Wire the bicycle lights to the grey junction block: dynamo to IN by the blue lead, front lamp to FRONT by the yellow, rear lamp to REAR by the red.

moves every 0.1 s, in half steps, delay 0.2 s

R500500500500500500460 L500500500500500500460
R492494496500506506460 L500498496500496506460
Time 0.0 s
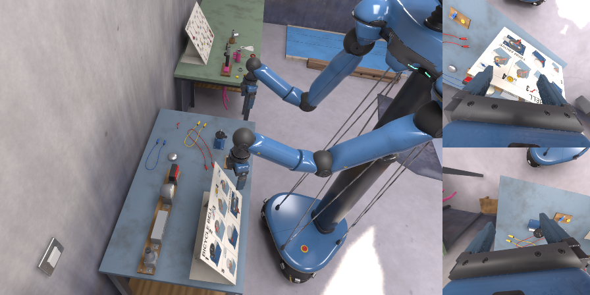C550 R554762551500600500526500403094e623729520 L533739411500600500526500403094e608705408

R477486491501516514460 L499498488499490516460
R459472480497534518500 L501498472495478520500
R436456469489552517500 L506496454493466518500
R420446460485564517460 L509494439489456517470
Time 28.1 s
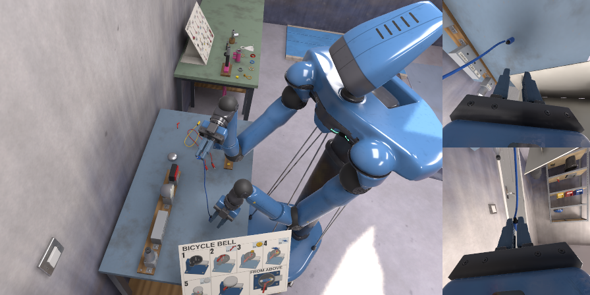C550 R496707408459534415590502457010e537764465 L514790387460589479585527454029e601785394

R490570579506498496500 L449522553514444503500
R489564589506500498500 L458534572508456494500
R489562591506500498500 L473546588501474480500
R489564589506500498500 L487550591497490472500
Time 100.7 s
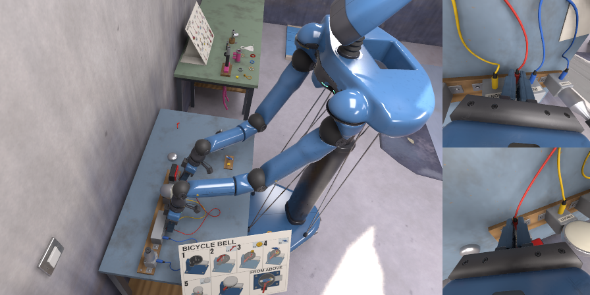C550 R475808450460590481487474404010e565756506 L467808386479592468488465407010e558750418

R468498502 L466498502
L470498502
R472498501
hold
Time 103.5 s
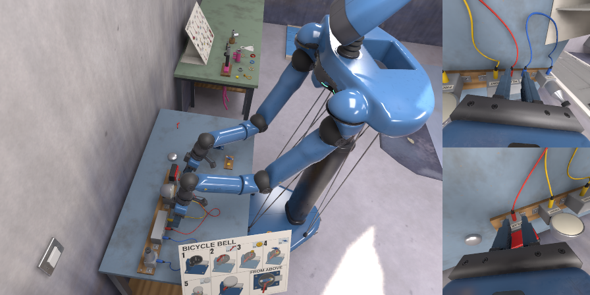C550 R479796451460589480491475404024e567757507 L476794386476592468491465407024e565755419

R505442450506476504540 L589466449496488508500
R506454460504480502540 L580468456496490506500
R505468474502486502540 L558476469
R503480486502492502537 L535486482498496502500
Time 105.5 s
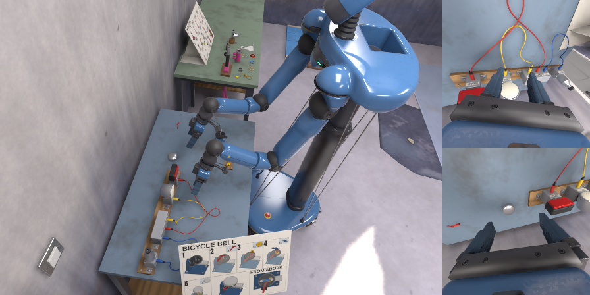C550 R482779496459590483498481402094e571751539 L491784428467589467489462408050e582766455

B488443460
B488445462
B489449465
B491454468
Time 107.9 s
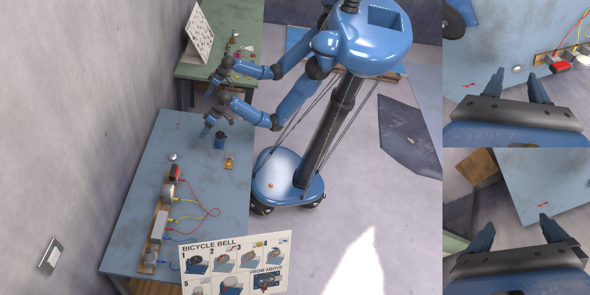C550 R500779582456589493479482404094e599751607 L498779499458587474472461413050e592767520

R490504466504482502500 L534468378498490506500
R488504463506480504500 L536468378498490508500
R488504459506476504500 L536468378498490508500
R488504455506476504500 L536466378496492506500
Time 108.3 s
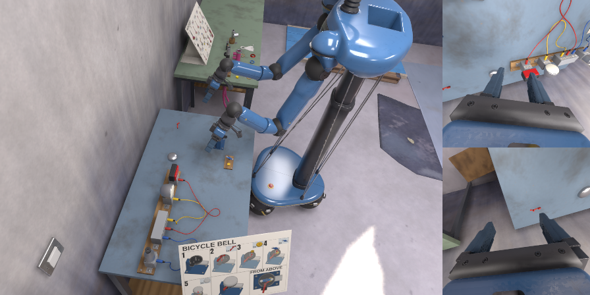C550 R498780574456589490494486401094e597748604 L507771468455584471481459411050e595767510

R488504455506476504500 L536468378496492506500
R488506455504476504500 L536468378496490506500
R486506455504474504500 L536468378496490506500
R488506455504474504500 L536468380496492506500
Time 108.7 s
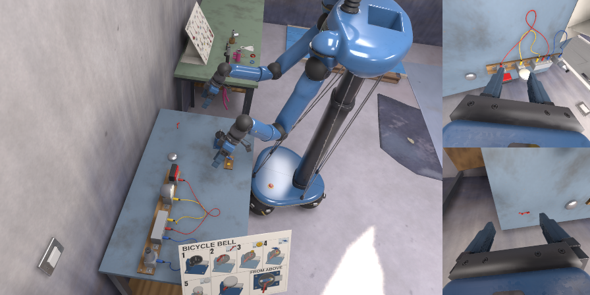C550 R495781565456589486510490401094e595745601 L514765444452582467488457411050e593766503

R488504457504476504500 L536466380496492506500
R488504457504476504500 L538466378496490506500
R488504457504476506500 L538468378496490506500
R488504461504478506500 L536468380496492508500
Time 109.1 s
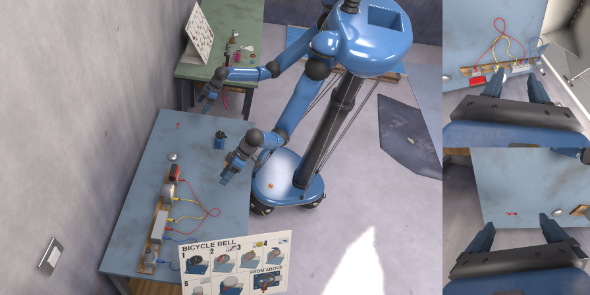C550 R492783555457588481529494405094e591740597 L522758417451578462496454411050e592761489

R490504464504480504500 L536466378496492508500
R492502468502484504500 L536466378496492506500
R493500474500486504500 L536468380496492506500
R495502480500488502500 L536468386496490506500
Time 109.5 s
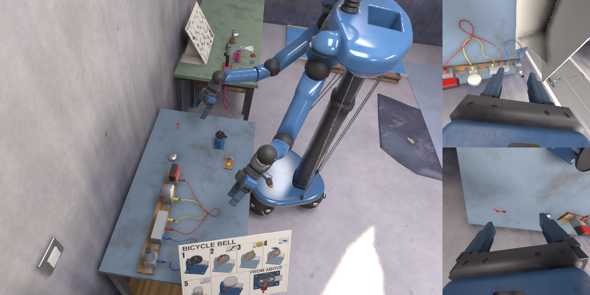C550 R489784546457587477545498411094e588734593 L530751390449575457504453412050e592753474

R495500484502492502500 L533470396496492504500
R497502490502494502500 L522478425496494504500
R498500494500496502500 L512486455
L505494480498498500500
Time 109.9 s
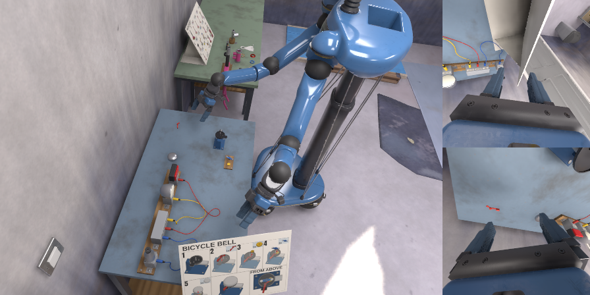C550 R488784542457587474552500414094e586730591 L537744365449572453511451414050e594742459

hold
hold
hold
hold
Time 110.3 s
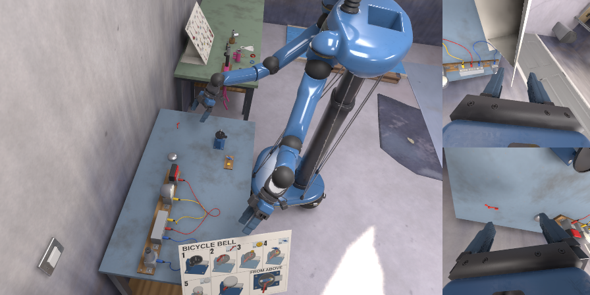C550 R488784542457587474553500415094e585729591 L538743361449571452512450414050e594738455

hold
hold
L490512493500498500500
L479526483500496500500
L473536477500496500500
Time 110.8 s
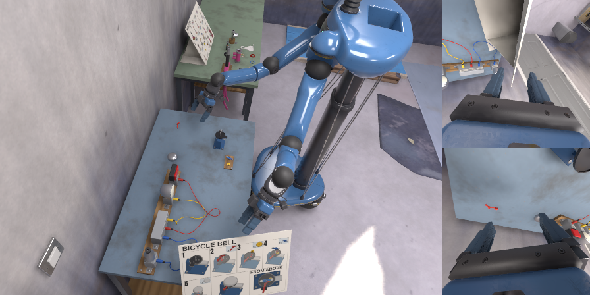C550 R488784542457587474553500415094e585729591 L538743361449571451512450414050e594738456

L468542472500496502500
L470540472
L477534477
L481526481
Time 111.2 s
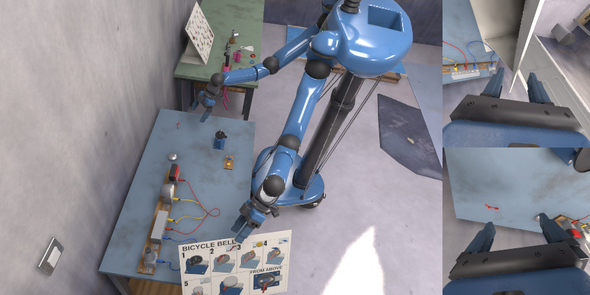C550 R488784542457587474553500415094e585729591 L532752355450571450515450414050e592736455

L485520485
L492512492
hold
hold
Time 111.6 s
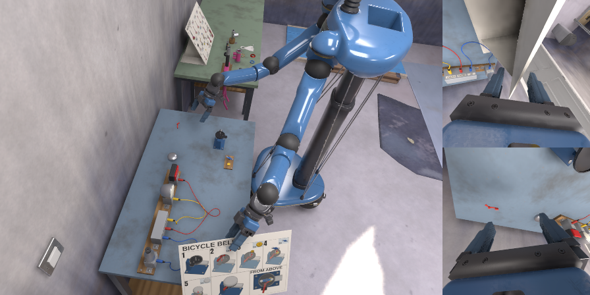C550 R488784542457587474553500415094e585729591 L528758351450571450515450415050e589732452

L502500500500500500460
L502500500500500500460
L500498500500500500460
hold
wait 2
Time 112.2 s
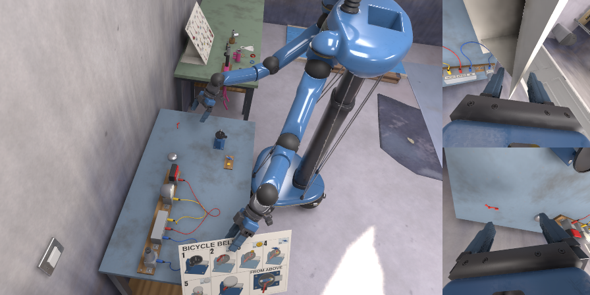C550 R488784542457587474553500415094e585729591 L527758351450571450515450415050e589731452

L502500500500500500464
hold
hold
hold
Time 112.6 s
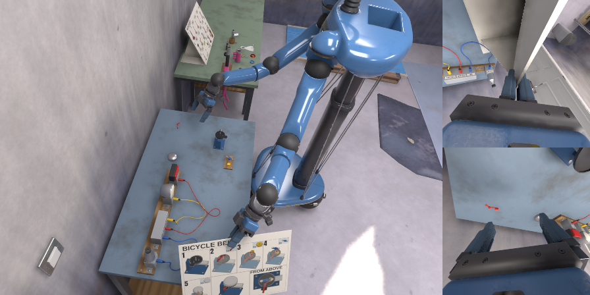C550 R488784542457587474553500415094e585729591 L528758351450571450515450415009e589731452

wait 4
L500498500
hold
hold
L500484500
L500468500500498500500
L500458504498488500500
L503458514498476500500
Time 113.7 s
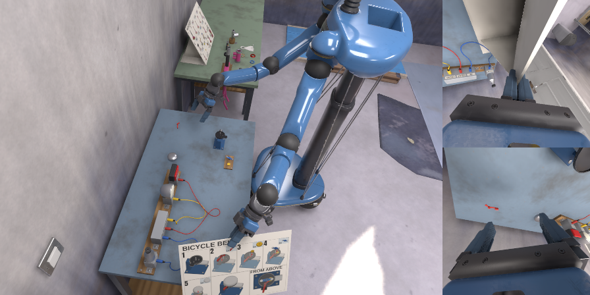C550 R488784541457587474553500415094e585729591 L528757351450571450515451414007e589731452

L503464526498460500500
L502472534498448500500
L500480540498442500500
L496484544498438500500
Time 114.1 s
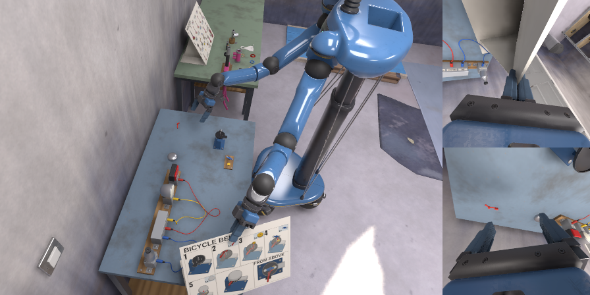C550 R488784541457587474553500415094e585729591 L528749354461571442531451419007e586733455

L493488548498438500500
L489492553498438500500
L481496557498440500500
L471496562498442500500
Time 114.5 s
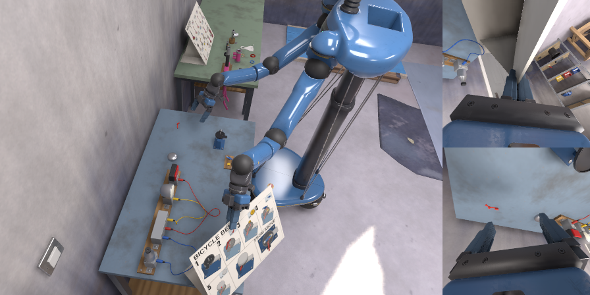C550 R488784542457587474553500415094e585729591 L527746363492571430564450442007e576736463

L457498564498448500500
L449498563500456500500
L461508548500470500500
L478518529500482500500
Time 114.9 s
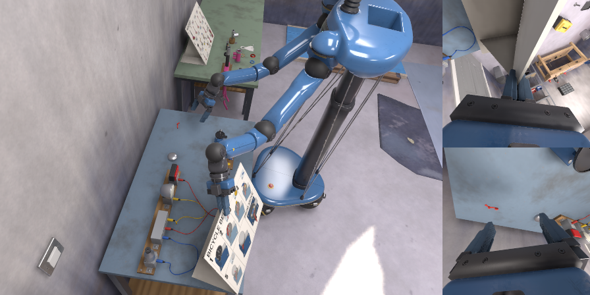C550 R488784541457587474553500415094e585729591 L521746376523571433583450476007e563728468

L491524515500492500500
L498524504
L502526500
L502524500
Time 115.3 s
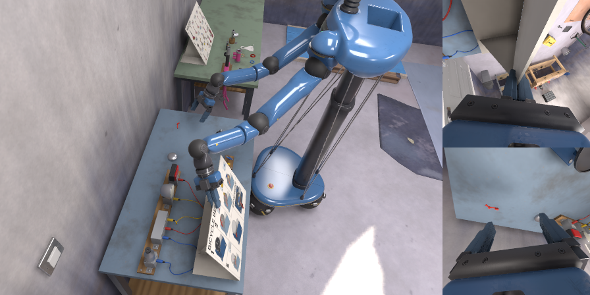C550 R488784542457587474553500415094e585729591 L514750384534571438586451490007e557721470

L502522502
L500518502
L500508502502500498500
hold
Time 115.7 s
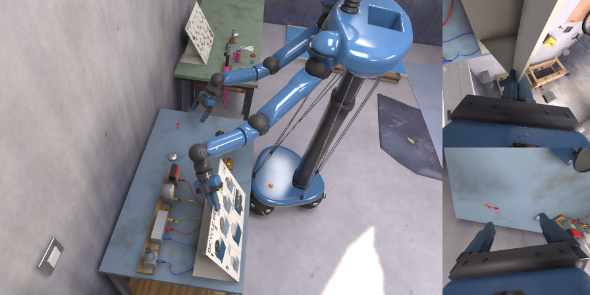C550 R488784541457587474553500415094e585729591 L515756384533571438586451490007e557722470

L502502502500500498500
L500502502
L500504502500500500529
hold
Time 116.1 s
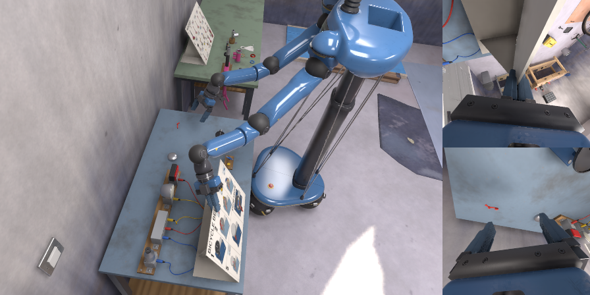C550 R488784542457587474553500415094e585729591 L515757383534571438586450490007e557722470

hold
hold
hold
hold
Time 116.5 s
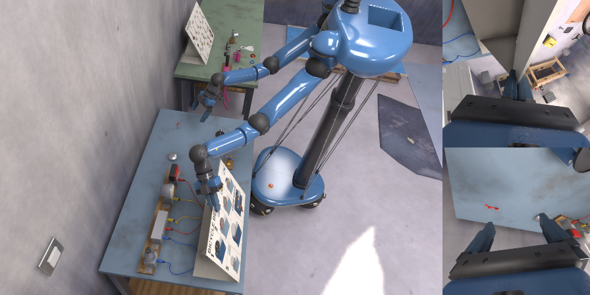C550 R488784542457587474553500415094e585729591 L515757384533571438586451490008e557722470

hold
hold
L500496502
L495488510
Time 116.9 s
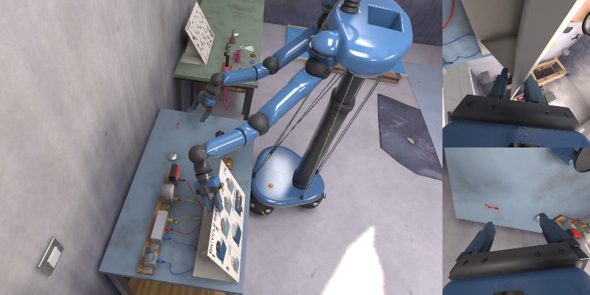C550 R488784542457587474553500415094e585729591 L515757384534571438586450490036e557722470

L487474523
L480456539
L475442551500500500540
L481440561494500508540
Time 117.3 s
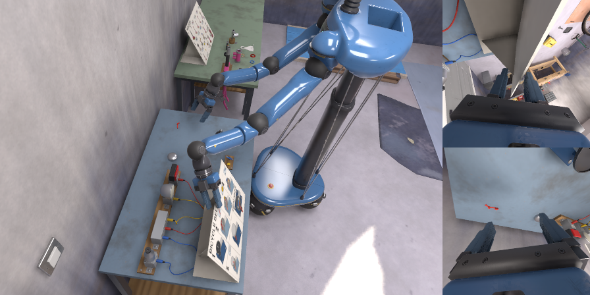C550 R488784541457587474553500415094e585729591 L513753387534571438586450490036e556723471

L496442566489500519540
L508448568487500527540
L518448567482500533540
L523454563480498535528
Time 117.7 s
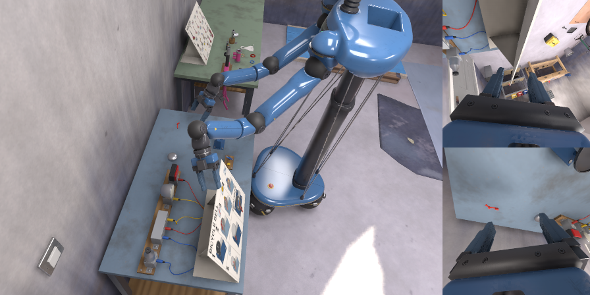C550 R488784542457587474553500415094e585729591 L510740401526571434591459492059e556729478

L521466549483498527500
L514478531491498517500
L505490514496498506500
hold
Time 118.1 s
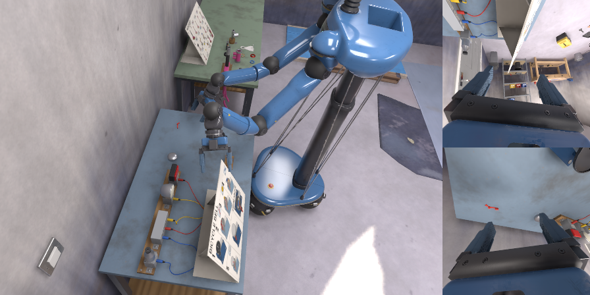C550 R488784542457587474553500415094e585729591 L514731413511566425598479496094e562742487

hold
L502500498
hold
hold
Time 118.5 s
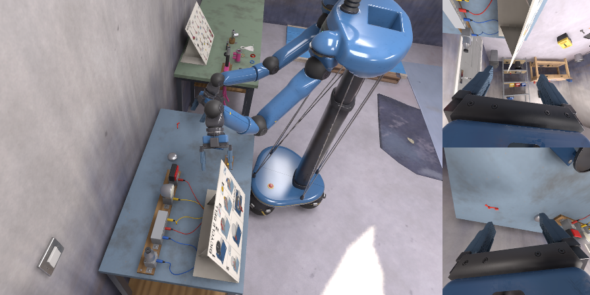C550 R488784541457587474553500415094e585729591 L514731414510565425598481497094e562743489

hold
hold
hold
hold
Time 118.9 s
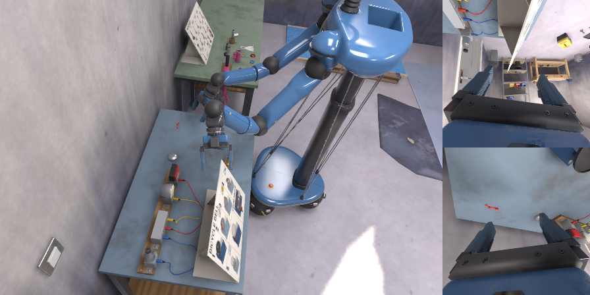C550 R488784542457587474553500415094e585729591 L514731414510565425598481497094e562743489

hold
hold
hold
hold
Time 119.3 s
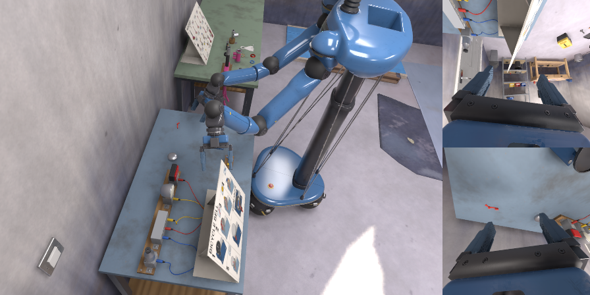C550 R488784542457587474553500415094e585729591 L514731414510565425598481497094e562743489

hold
hold
hold
hold
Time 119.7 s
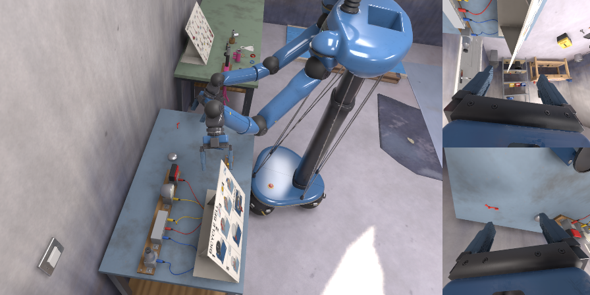C550 R488784542457587474553500415094e585729591 L514731414510565425598481497094e562743489

done
